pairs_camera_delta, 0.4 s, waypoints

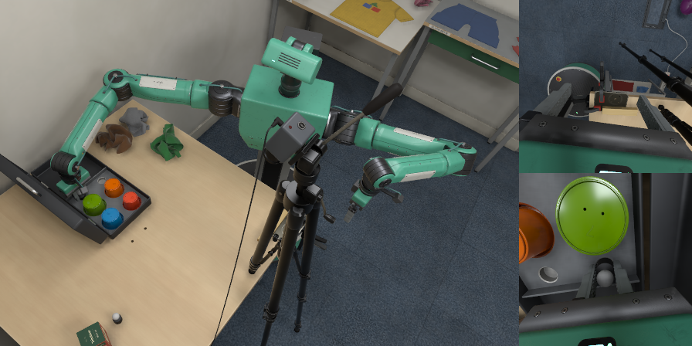R -698 86 1558, -11 57 82, -57 64 -52, 27. L 330 117 1350, -11 57 81, -64 59 -50, 110. Base. Camera 1418, 11 -58 -81

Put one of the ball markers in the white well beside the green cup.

R: position x=-1 y=+0 z=+0 rotation rx=+0.2 ry=+0.0 rz=+0.0 grip=+15 | L: position x=+0 y=+0 z=+0 | base forward=+0 left=+0 turn_left=+0.0
